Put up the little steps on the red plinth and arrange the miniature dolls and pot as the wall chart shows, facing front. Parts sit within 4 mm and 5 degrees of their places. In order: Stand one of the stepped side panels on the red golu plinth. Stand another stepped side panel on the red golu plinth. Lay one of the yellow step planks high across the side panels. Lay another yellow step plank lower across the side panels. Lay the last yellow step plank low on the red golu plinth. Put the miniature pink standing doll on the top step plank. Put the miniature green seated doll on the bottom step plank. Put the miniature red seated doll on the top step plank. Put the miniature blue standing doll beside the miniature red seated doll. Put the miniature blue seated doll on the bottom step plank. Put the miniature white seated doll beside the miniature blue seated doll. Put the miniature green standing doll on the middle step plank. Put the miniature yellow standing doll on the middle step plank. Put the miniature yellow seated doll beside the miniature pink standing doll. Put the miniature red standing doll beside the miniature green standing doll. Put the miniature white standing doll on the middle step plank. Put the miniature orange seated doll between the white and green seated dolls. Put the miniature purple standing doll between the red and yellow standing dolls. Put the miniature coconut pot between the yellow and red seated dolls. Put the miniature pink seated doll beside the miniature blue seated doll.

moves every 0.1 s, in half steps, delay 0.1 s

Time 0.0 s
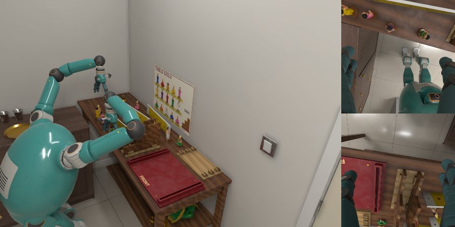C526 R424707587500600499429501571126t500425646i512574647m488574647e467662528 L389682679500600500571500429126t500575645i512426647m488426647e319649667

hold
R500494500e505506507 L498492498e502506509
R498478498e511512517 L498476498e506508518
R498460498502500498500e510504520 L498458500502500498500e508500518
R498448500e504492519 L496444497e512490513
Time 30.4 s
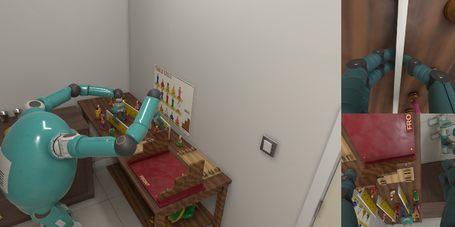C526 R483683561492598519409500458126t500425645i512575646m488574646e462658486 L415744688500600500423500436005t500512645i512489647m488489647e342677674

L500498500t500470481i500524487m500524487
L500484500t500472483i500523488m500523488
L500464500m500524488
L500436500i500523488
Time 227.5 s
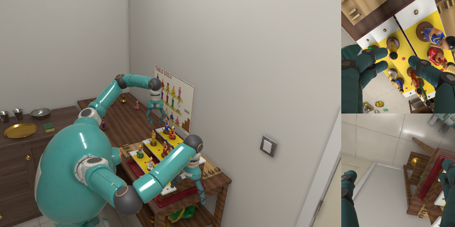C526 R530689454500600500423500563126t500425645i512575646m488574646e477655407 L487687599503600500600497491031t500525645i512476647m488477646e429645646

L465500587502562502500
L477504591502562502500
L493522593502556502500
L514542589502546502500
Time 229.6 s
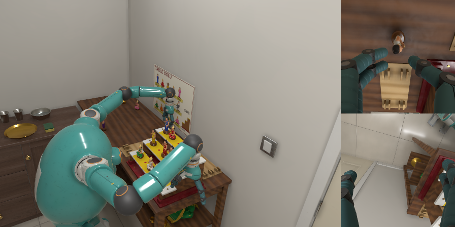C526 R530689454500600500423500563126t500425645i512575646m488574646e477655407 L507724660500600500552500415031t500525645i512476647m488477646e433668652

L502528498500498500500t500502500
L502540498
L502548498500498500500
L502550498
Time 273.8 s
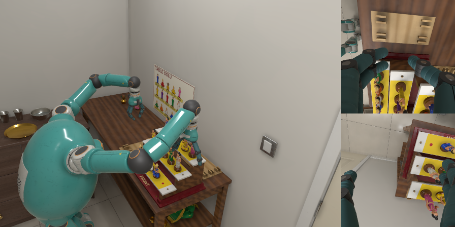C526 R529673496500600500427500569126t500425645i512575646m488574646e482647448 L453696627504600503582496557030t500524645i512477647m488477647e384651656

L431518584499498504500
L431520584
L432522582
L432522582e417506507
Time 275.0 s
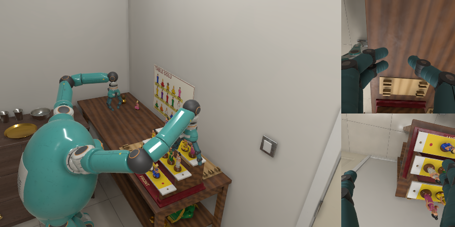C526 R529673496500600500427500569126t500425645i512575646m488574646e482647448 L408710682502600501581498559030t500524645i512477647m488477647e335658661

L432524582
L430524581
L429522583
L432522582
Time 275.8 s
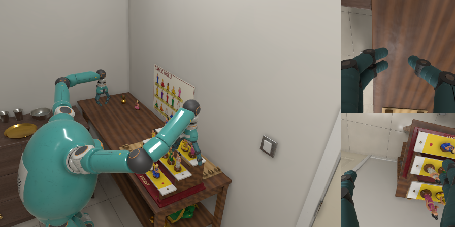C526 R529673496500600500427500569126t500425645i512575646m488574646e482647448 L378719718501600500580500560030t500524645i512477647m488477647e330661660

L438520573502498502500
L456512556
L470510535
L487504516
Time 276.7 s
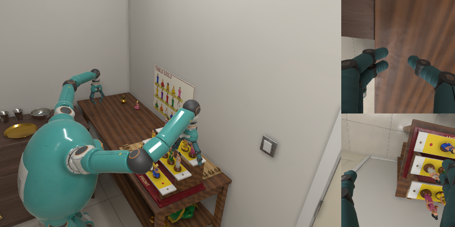C526 R529672496500600500427500569126t500425645i512575646m488574646e482647448 L364724735500600500579500561030t500524645i512477647m488477647e340666664

B502506497
B503510495
B504514493
B505518492
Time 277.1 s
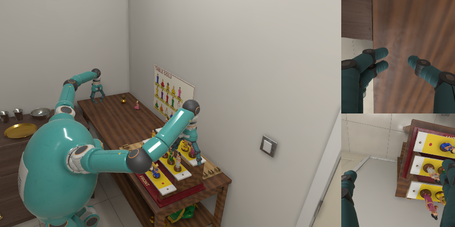C526 R528673497500600500428500569126t500425645i512575646m488574646e481647449 L365724737500600500580500560030t500524645i512477647m488477647e340666667

B507522490
B508525488
B509528487
B509531486
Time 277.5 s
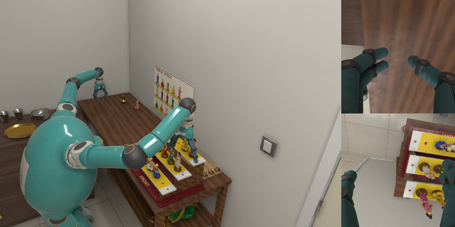C526 R524673502500600500430500572126t500425645i512575646m488574646e474647458 L369724749500600500582500557030t500524645i512477647m488477647e342666681

B510533485
B511535483
B512536483
B512537482
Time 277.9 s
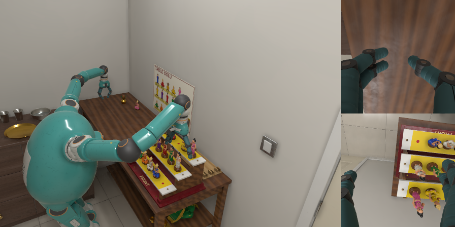C526 R519672509500600500433500575126t500425645i512575646m488574646e469647465 L374724761500600500584500554030t500524645i512477647m488477647e345666693

B512538482
B512538482
B511537483
B511537483
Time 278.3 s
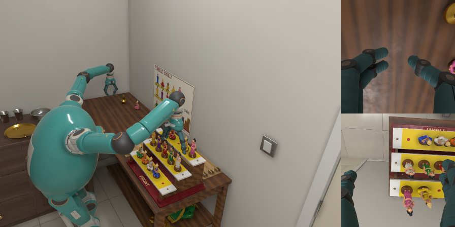C526 R513672520500600500438500579126t500425645i512575646m488574646e459647480 L384724780500600500587500549030t500524645i512477647m488477647e351666716

B511535483
B511533484
B510531485
B509529487
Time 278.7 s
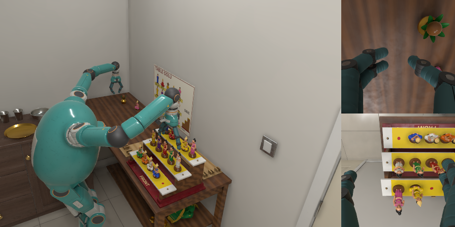C526 R509672527500600500442500581126t500425645i512575646m488574646e454647489 L391724793500600500589500545030t500524645i512477647m488477647e355666728

B508526488
B507523490
B506519491
B504515493
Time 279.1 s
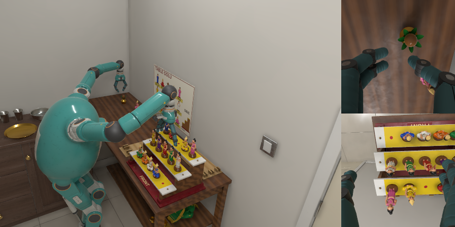C526 R506672534500600500445500583126t500425645i512575646m488574646e449647498 L398724804500600500591500541030t500524645i512477647m488477647e359666740

B503511494
B502507496
hold
hold
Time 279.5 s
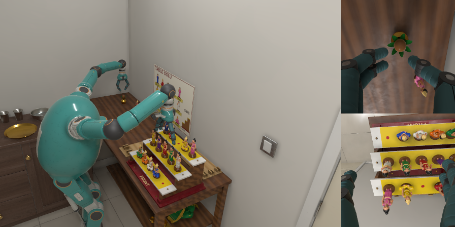C526 R504672537500600500446500584126t500425645i512575646m488574646e447647501 L402724809500600500592500540030t500524645i512477647m488477647e361666746

hold
hold
hold
Lt500503500i500497500m500497500
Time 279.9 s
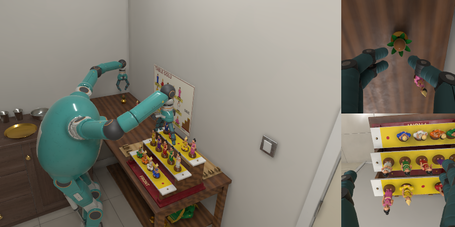C526 R504673537500600500446500584126t500425645i512575646m488574646e447647501 L402724809500600500592500540030t500524645i512477647m488477647e361666746

Lt500512500i500489500m500489500
Lt500520500i500481500m500481500
Lm500483500
Lt500510500
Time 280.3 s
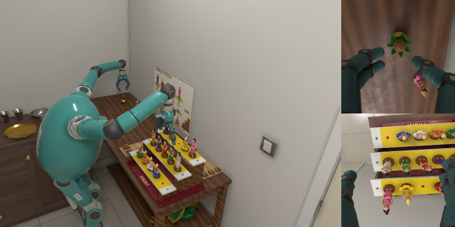C526 R504673537500600500446500584126t500425645i512575646m488574646e447647501 L402724809500600500592500540056t500538646i512464647m488465647e361666746

hold
hold
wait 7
L500502500
L502514500
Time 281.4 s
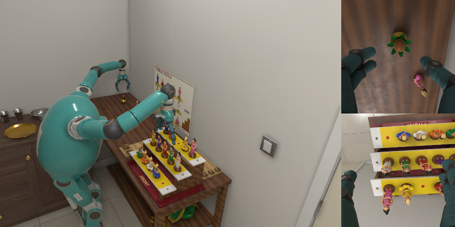C526 R504673537500600500446500584126t500425645i512575646m488574646e447647501 L402724809500600500592500540069t500544646i512458647m488457647e361666746

L502530500
L504550501
L505566503500502500500
L504570503
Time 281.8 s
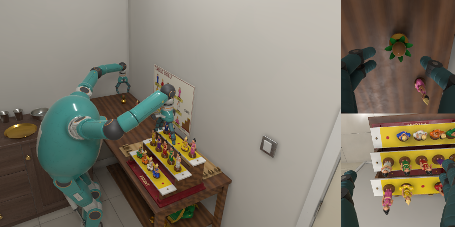C526 R504673537500600500446500584126t500425645i512575646m488574646e447647501 L402734809500600500592500539069t500544646i512458647m488457647e362670747

L502564502
L500562500
L500562500
L500552500
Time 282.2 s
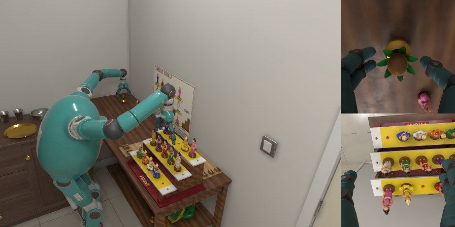C526 R504672537500600500446500584126t500425645i512575646m488574646e447647501 L402749809500600500592500539069t500544646i512458647m488457647e364675747

L500540500
L500522500
hold
hold
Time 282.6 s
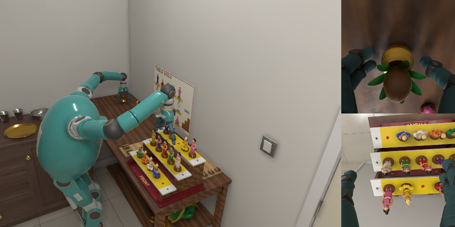C526 R504672537500600500446500584126t500425645i512575646m488574646e447647501 L403754809500600500592500539069t500544646i512458647m488457647e364678747

Lt500497500i500503500m500503500
Lt500495500i500505500m500505500
hold
Lt500495500i500505500m500505500
Lt500495500i500505500m500505500
Lt500495500i500505500m500505500
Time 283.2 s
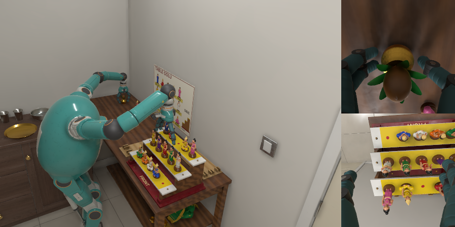C526 R504673537500600500446500584126t500425645i512575646m488574646e447647501 L403754809500600500592500539058t500538646i512463647m488463647e364678747

Lt500495500i500506500m500505500
Lt500495500i500506500m500506500
Lt500495500i500506500m500506500
Lt500495500i500506500m500506500
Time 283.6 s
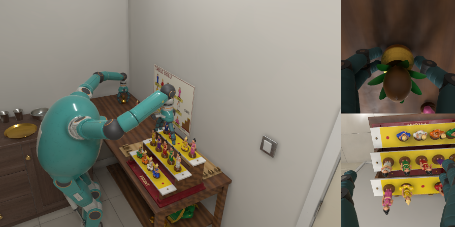C526 R504673537500600500446500584126t500425645i512575646m488574646e447647501 L403754809500600500592500539048t500533646i512468647m488468647e364678747

Lt500499500i500501500m500502500
Lt500495499i500504499m500503499
Lt500491498i500507498m500506498
Lt500487496i500510497m500509497
L500498500t500488497
L500486500t500488497m500509498
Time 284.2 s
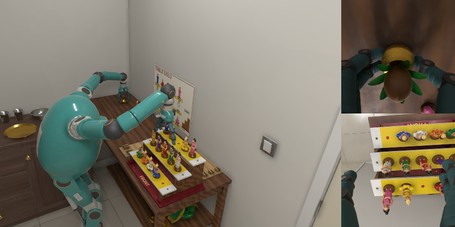C526 R504673537500600500446500584126t500425645i512575646m488574646e447647501 L403754809500600500592500539042t500531645i512471647m488471646e364678747

L500472500
L504450493
L508434481
L517440457500498500500
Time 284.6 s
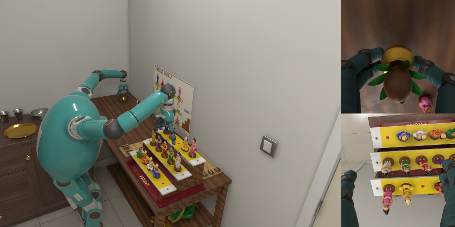C526 R504672537500600500446500584126t500425645i512575646m488574646e447647501 L403746808500600500592500539042t500531645i512471647m488471646e363675747

L529456432
L536464418500498500500
L539464412500496500500
L542462409
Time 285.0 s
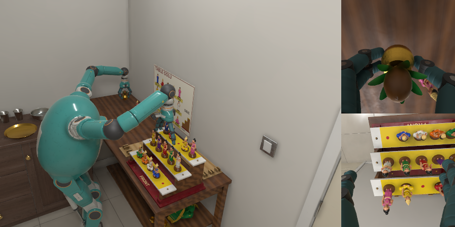C526 R504673537500600500446500584126t500425645i512575646m488574646e447647501 L409736793500600501591500541042t500531645i512471647m488471646e354666746

L542464409498498500500
L540464408498498500500
L540464408498498500500
L540464408498496500500
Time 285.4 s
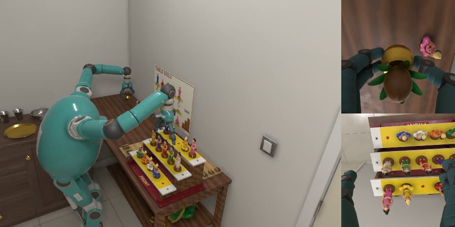C526 R504673537500600500446500584126t500425645i512575646m488574646e447647501 L419727771500600500591500542042t500531645i512471647m488471646e349661744

L541464411
L541464411498498500500
L540464408498498500500e529492500
L540464408498496500500e533488499
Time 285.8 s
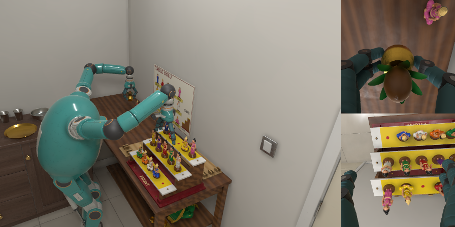C526 R504673537500600500446500584126t500425645i512575646m488574646e447647501 L428720751500600500590500544042t500531645i512471647m488471646e353660744

L540462408
L540464408500498502500
L542464409500498500500
L542464409498498500500
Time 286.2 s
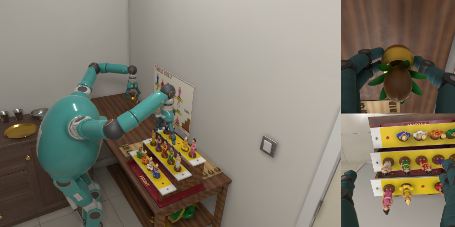C526 R504673537500600500446500584126t500425645i512575646m488574646e447647501 L435713733500600500589500546042t500531645i512471647m488471646e360659744

L540464408498496500500
L539464410
L539462410500498500500
L540462408498498500500
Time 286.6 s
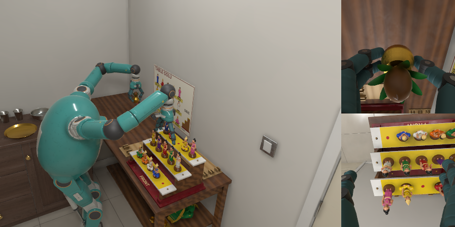C526 R504672537500600500446500584126t500425645i512575646m488574646e447647501 L445704711500600500588500548042t500531645i512471647m488471646e377657741

L540464408498498500500e574476469
L542464409500496500500
L540462408
L539464410498498500500
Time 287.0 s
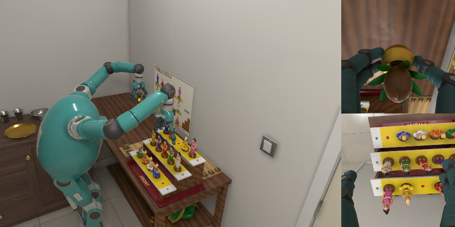C526 R504673537500600500446500584126t500425645i512575646m488574646e447647501 L453696691500600501587500550042t500531645i512471647m488471646e394652733

L539464410498498500500
L539464410500498500500
L540464408500498500500
L540464408498496500500
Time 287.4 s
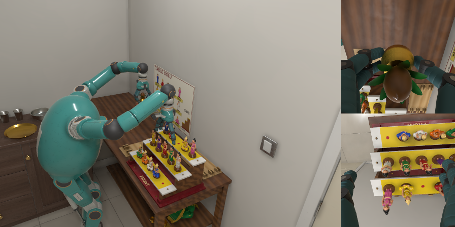C526 R504673537500600500446500584126t500425645i512575646m488574646e447647501 L461689674500600500586500551042t500531645i512471647m488471646e406649724

L540462408
L539462410500498498500
L540464408500498498500e540470414
L540464408500496500500e531456402
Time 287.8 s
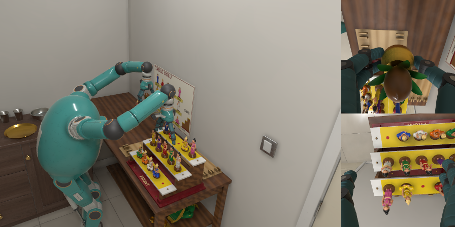C526 R504673537500600500446500584126t500425645i512575646m488574646e447647501 L470681654500600500585500553042t500531645i512471647m488471646e418644708

L539464410e526460397
L537464414500498498500
L535468420498498498500
L527476440
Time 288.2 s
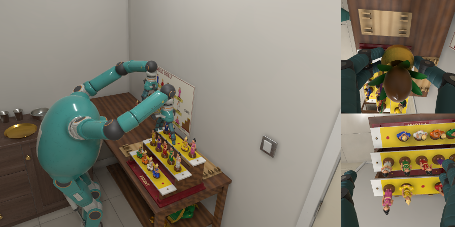C526 R504673537500600500446500584126t500425645i512575646m488574646e447648501 L478673634500600500584500555042t500531645i512471647m488471646e425637685

L516484461
L508490483
L503496496
hold
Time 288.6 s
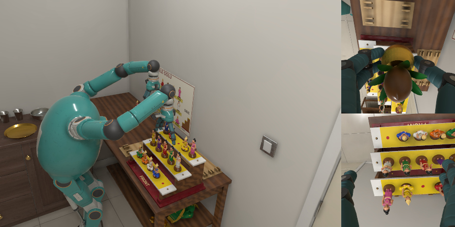C526 R504672537500600500446500584126t500425645i512575646m488574646e447648501 L481670627500600500583500555042t500531645i512471647m488471646e427636673

L500500500
hold
B501497497
B503491493
B505485487
B507479482
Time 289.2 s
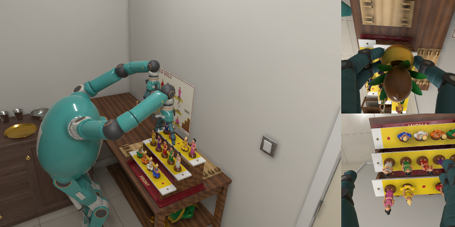C526 R504672534500600500447500585126t500425645i512575646m488574646e447648497 L482670624500600499584500554042t500531645i512471647m488471646e430636669

B509474477
B510470474
B511467471
B511465470
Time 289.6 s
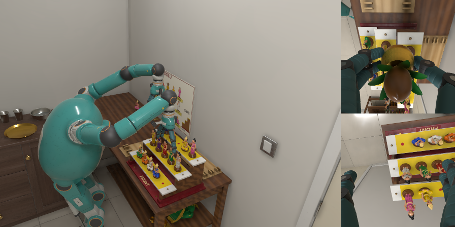C526 R506672516500600500453500588126t500425645i512575646m488574646e447648485 L490670608500600499587500549042t500531645i512471647m488471646e439636657

B511465470
B511466471
B511469472
B510472475
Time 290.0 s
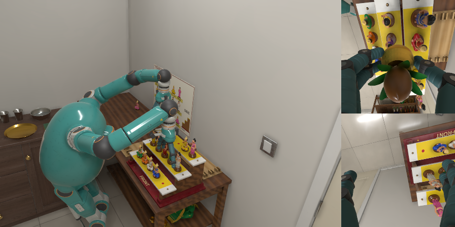C526 R507673490500600500461500592126t500425645i512575646m488574646e445648465 L499670583500600500591500540042t500531645i512471647m488471646e453636637

B508476479
B506482484
B504488489
B502494495
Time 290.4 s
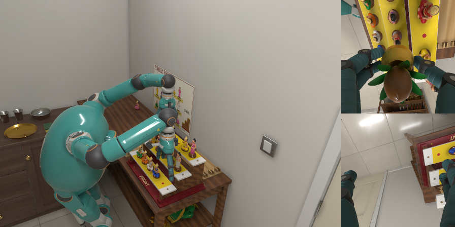C526 R506673472500600500467500594126t500425645i512575646m488574646e442648451 L504671565500600500594500534042t500531645i512471647m488471646e461636622

hold
hold
hold
hold
